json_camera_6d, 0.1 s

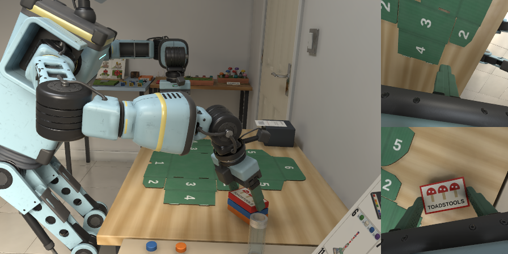R 133 164 797, 33 81 48, 53 26 -81, 83. L -59 -54 1259, -2 96 29, -100 0 -6, 0. Base. Camera 437, 2 -96 -29
{"right": {"position": [0.133, 0.164, 0.797], "rotation": [0.780, -0.525, 0.340, 0.528, 0.262, -0.808], "gripper": 0.083}, "left": {"position": [-0.059, -0.054, 1.259], "rotation": [0.057, 0.288, -0.956, -0.998, 0.001, -0.059], "gripper": 0.000}, "base": [0.000, 0.000, 0.000]}

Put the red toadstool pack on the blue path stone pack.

{"right": {"position": [0.133, 0.166, 0.798], "rotation": [0.780, -0.521, 0.345, 0.529, 0.255, -0.810], "gripper": 0.080}, "left": {"position": [-0.059, -0.054, 1.259], "rotation": [0.056, 0.289, -0.956, -0.998, 0.002, -0.058], "gripper": 0.000}, "base": [0.000, 0.000, 0.000]}
